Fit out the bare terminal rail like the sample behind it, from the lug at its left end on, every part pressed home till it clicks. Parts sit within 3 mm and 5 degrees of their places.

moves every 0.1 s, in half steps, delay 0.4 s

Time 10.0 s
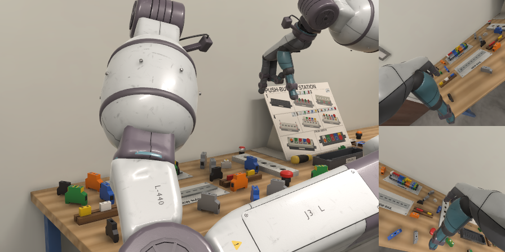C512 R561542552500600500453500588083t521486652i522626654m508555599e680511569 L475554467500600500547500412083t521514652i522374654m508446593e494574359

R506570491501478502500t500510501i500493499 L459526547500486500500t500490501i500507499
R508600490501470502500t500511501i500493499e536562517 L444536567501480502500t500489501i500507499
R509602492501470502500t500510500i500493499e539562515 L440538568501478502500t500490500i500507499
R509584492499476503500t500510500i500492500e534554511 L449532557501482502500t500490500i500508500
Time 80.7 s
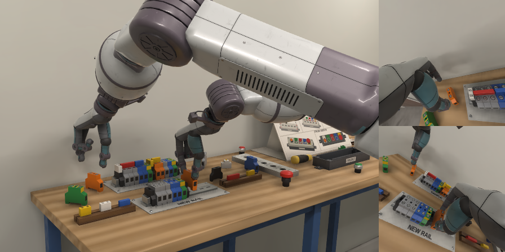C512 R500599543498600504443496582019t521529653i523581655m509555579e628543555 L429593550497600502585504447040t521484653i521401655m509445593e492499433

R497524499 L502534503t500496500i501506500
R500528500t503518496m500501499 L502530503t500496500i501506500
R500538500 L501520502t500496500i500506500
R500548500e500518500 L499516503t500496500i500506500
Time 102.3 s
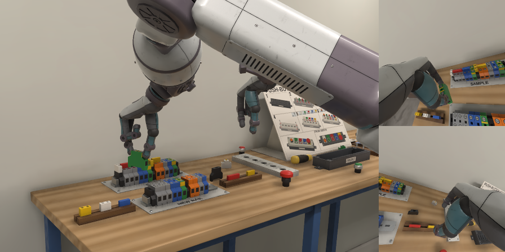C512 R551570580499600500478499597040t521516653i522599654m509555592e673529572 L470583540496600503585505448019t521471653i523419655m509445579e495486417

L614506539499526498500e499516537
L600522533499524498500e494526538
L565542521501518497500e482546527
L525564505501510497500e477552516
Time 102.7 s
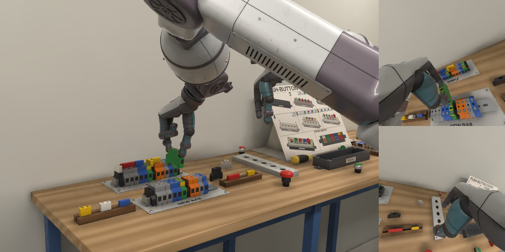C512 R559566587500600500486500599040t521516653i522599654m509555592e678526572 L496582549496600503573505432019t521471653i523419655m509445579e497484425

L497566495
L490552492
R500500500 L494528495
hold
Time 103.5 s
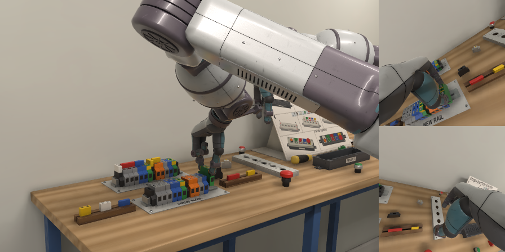C512 R559566587500600500486500599040t521516653i522599654m509555592e678526572 L513598554498600503561504421019t521471653i523419655m509445579e493496432

L493524493
L496520498
L500522500
L500528500
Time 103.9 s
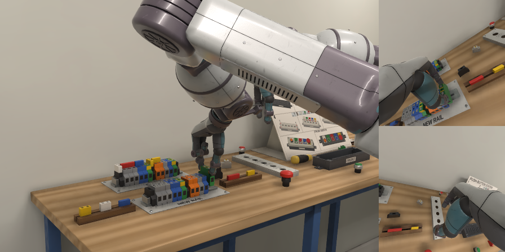C512 R559566587500600500486500599040t521516653i522599654m509555592e678526572 L512599553497600503561504421019t521471653i523419655m509445579e493497432

L500538500
L497546499500500500500t501483496i503518495
L497548499
Lt501483497i502516496
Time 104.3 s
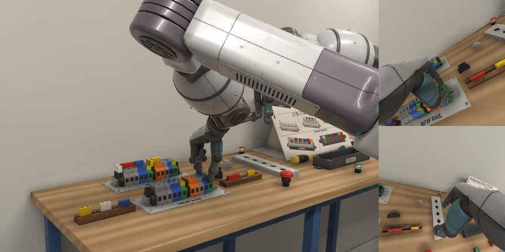C512 R560566587500600501486499599040t521516653i522599654m509555592e678526572 L512603553498600503561504421019t522471653i523419655m509445579e492499433

L499532498i503517496
L499516498
L499502498
L499494498
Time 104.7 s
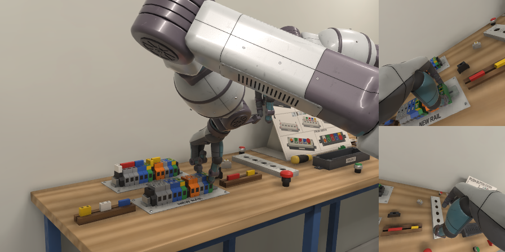C512 R560566586500600501486499599040t521516653i522599654m509555592e678526572 L512604553497600505561506421020t521472653i523420654m509445579e492500433

L500492500
hold
hold
hold
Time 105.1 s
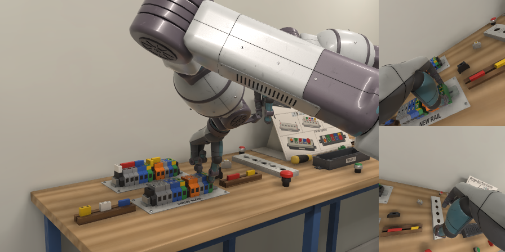C512 R559566587500600500486500599040t521516653i522599654m509555592e678526572 L512604553498600504561504421020t522472653i524420655m509445579e492498432

L500500500t500491499i501509498
Rt500505500i500495500 L500502500t500499500i500499500
Rt500502500i500499500 Lt500501500
Rt500503500i500497500 L502496499i500499500
Ri499500500 L500474500
Ri500499500 L495452496500496500500t500501500i500499500
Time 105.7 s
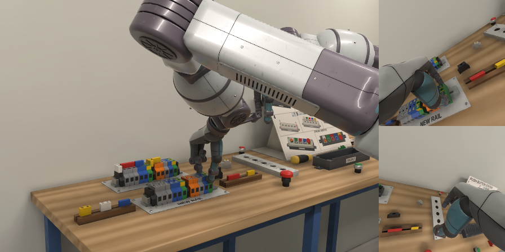C512 R559566587500600500486500599039t521517653i522598654m509555592e678526572 L511603553497600504561505421021t522473654i523419655m509445579e492498432

Ri500501500 L478438481500484500500t500505500i499496500m500500501
L458442463500468500500t500507500i499489500m500501506
L440466451500456500500i499490500m500500507
L429494446499450498500t500502500m500500507
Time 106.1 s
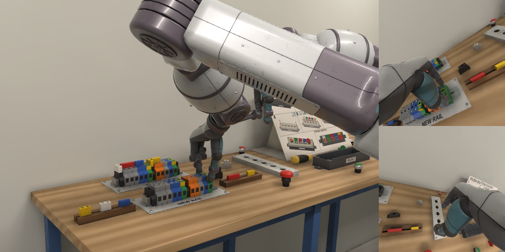C512 R559566587500600500486500599035t521520653i521596654m509555592e678526572 L511598553497600504562505422023t522474653i523417655m509445579e493496430

L426508444497448499500t500499500m500500507
L426510444498446501500t500498500i499499500m500501506
L427508443498446501500e494510487
R499502498500504500500 L426508441498446501500m500500502
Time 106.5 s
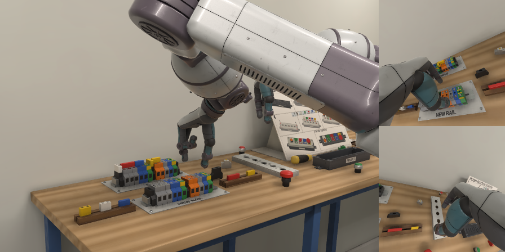C512 R559566586500600500486500599035t521520653i521597654m509555592e678526572 L500590543497600504582504443034t522480653i522407655m509445586e493493422

R487512495500512500500 L426510441498446501500
R471524493500522500500 L426508444498446501500
R452538489502536499500e417502484 L427510443497446499500
R438550484501548497500e393476471 L424510443497446499500
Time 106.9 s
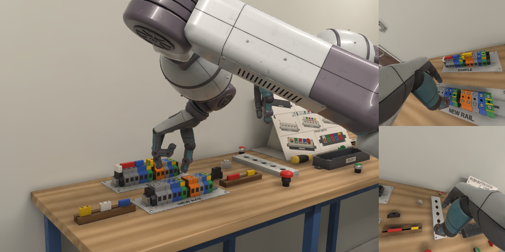C512 R559566587500600500487500599035t521520653i521597654m509555592e677526572 L484592531497600502598503479032t522479653i521406655m509446592e491495418

R429554478502554499500e380456459 L423510441498446501500
R430554480503556498500e375452448 L424508443498448501500e497506499
R433554480503556498500e372464437 L429508442497448499500e494512499
R433550483503556498500e374502436 L433504449498450501500e493516500
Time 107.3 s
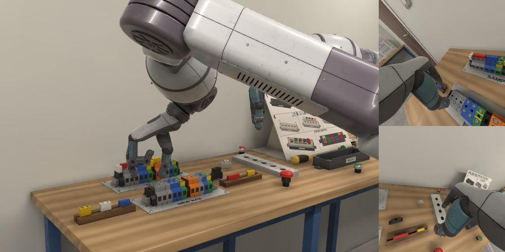C512 R550574584500600500512500599035t521520653i521597654m509555592e662526569 L469593519497600501598502518032t522479653i521406655m509446592e490497416

R433554483503554498500e379552440 L446508457498460501500
R435554484502550499500e388566439 L462506473498474501500
R449544486502540499500e410552443 L481504486498486501500
R466526489503528501500e435532455 L495498496498496501500
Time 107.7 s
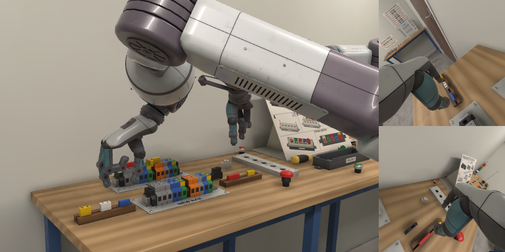C512 R536585580502600502552498586035t521520653i521597654m509555592e635520557 L453594506498600500584502553032t522479653i521406655m509446592e489500414

R485516493503514501500e467520477
Re493500493
L501500502
R501500502500500500500
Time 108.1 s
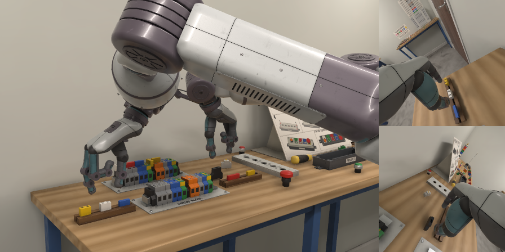C512 R525595577503600502575496566035t521520653i521597654m509555592e615531545 L448595503498600499577502564032t522478653i521406655m509446592e488501415

hold
R500502500t500501500i500498500 L497504499t500498500i501504500
R498512501500502500500t500505500i500495500 L497514499t500495500i501508500
R498526501 L494526499500502500500t500495500
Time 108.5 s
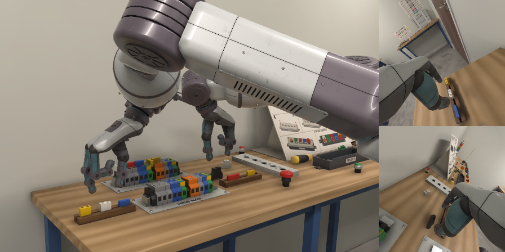C512 R524595577503600502577496564035t521520653i521597654m509555592e614532544 L448595503497600499577503563032t522478653i521406655m509446592e488501415

R497538502500502500500t500504500i500495500 L493536500500504500500t500495500i501507500
R498540504500504500500t500503500i501495500 L491540501502504499500t500496500i501507500
R498536504t500503500i501495500 L494536502t500495500i501507500
R498530504t500504500i500496500 L497530502t499495500i500507500
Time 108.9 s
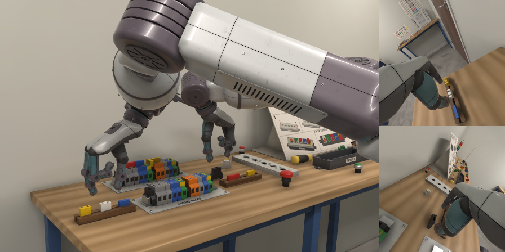C512 R524598577503600502577496563030t521523653i522593655m509555592e613533543 L448598503497600499578503563025t522475654i522412655m509446592e488502415

R498520501t500504500i500496500 L499518503t499495500i500507500
R500510500t500504500i500496500 L501512502t500495500i501507500
R500504500t500504500i501496500 Lt501497499i501505499
Rt500504500i501496500 Lt501490497i502510496m500500498
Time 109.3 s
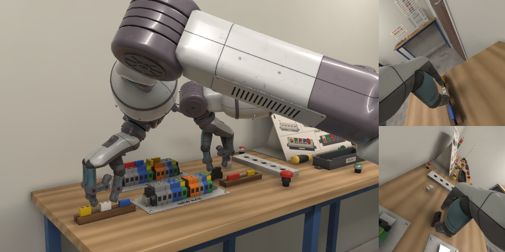C512 R524606578503600502578496562024t521527653i522588655m509555592e612539542 L446606503498600499579502562016t522469654i523420655m509446592e487505417

Rt500504500i500496500 Lt502483495i503516494m500501496
Rt500504500i500496500 Lt502481495i503517494
Rt500503499i500497499 Lm500500496
Rt501509498i502491498m500500497 Lm500500496
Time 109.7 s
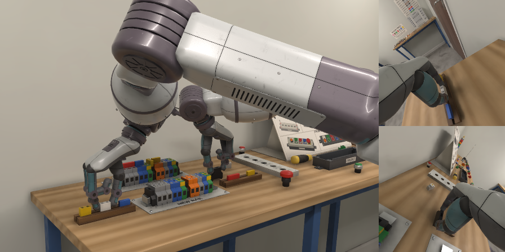C512 R524607578503600502578496562017t521532653i523583655m509555592e612539542 L447607503498600499579502562013t521468653i524424655m509446592e487505418

R500496500t501516496i502485496m500499496 Lm500500496
R500474500t501517496i502484496 Lm500500496
R499446498500498500500t501518495i502483495m500500496
R500418493500488500500m500500496e515442507 Lm500500496
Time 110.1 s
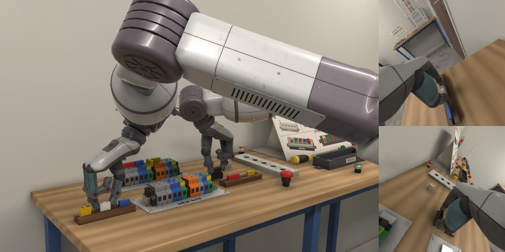C512 R524607578503600502578496562015t522533653i523582655m509555592e612539542 L446607503498600499579502562011t521467653i525424655m509446587e487505418

R498406487500474500500m500500496
R496434481500460500500m500500496
R496476473500450500500 L500500500t503482496m500499498
R494498473500446500500t502517496m500500496 L498502501
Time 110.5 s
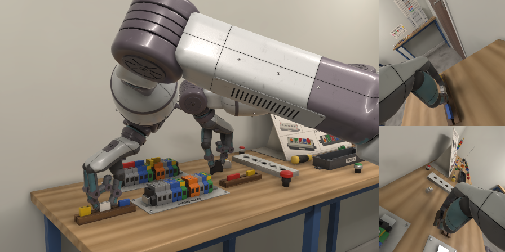C512 R523597577503600502576496565013t521534653i523581655m509554586e613533543 L446607503498600499579502562011t521467653i525424655m509446582e487505418

R494500473500446500500
R494500470498446501500m500501497
R495498472498444501500
R494498473500444500500
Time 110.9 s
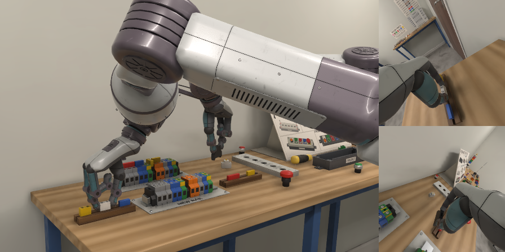C512 R522588572503600504549495587013t521534653i523581654m509554582e622525549 L446607503498600499579502562011t522467653i525424655m509445579e487506418

R494500473500446500500
R495502472498446501500
R495502475498446501500
R495500475498446501500
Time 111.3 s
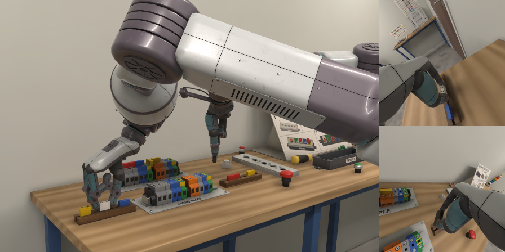C512 R521588566502600505510495599013t521534653i523581654m509555579e631522555 L446607503498600499579502562012t522467653i525424655m509445579e487506418

R494504473498446501500
R492526474498452501500
R489550476498460501500
R489562483498476501500
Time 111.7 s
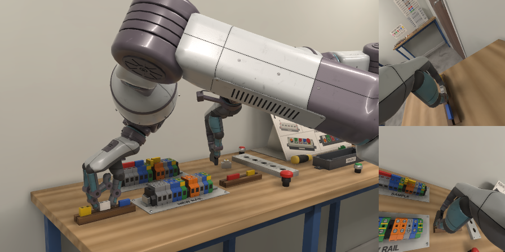C512 R519588560500600505470495595013t521534653i523581654m509555579e640522560 L446607503498600499579502562012t522467653i525424655m509445579e487506418

R493558493498490501500e501530504
R495534496
R497510499
R500500500
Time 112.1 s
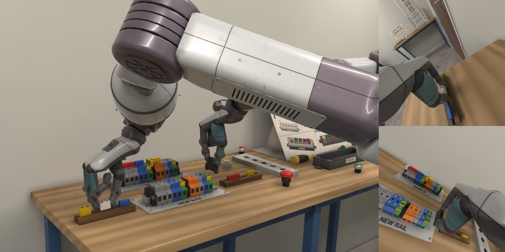C512 R517597555499600505444496583013t521534653i523581654m509555579e644529563 L446607503498600499579502562012t522467653i525424655m509445579e487506418

hold
R500502500 Lt504482495m500499500
R496512498497500502500
R494520495495502503500
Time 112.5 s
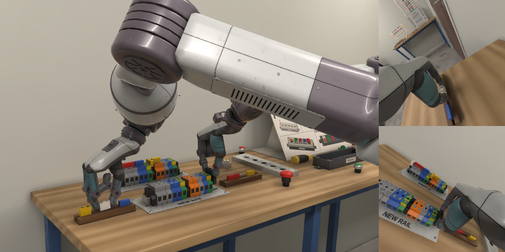C512 R517601554499600504443496582013t521534653i523581654m509555579e644531563 L446607503498600499579502562012t522467653i525424655m509445579e487506418

R496522498
R497522499
R497526499501500502500
R500530500
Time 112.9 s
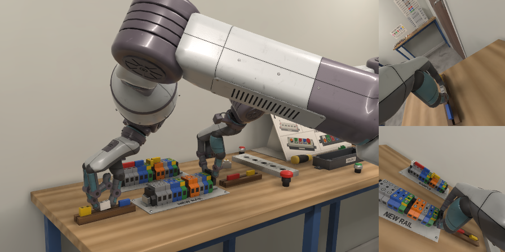C512 R516603554497600502443497582013t521534653i523581654m509555579e644533563 L446607503498600499579502562012t523467653i525424655m509444579e487506418

R500540500e497516499
R497548499e497518499
R499546498e494518499
R500542500
